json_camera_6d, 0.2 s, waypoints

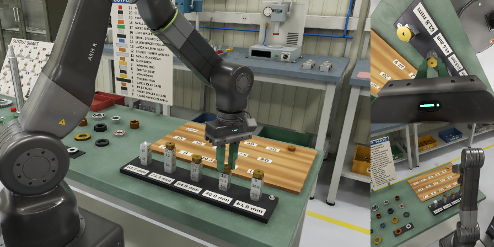R 105 107 815, -2 93 36, -89 14 -43, 23. Base. Camera 468, 2 -93 -37
{"arm": {"position": [0.105, 0.107, 0.815], "rotation": [0.454, 0.334, -0.826, -0.891, 0.144, -0.431], "gripper": 0.023}, "base": [0.000, 0.000, 0.000]}

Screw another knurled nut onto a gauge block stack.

{"arm": {"position": [0.105, 0.108, 0.815], "rotation": [-0.061, 0.362, -0.930, -0.998, -0.047, 0.047], "gripper": 0.000}, "base": [0.000, 0.000, 0.000]}
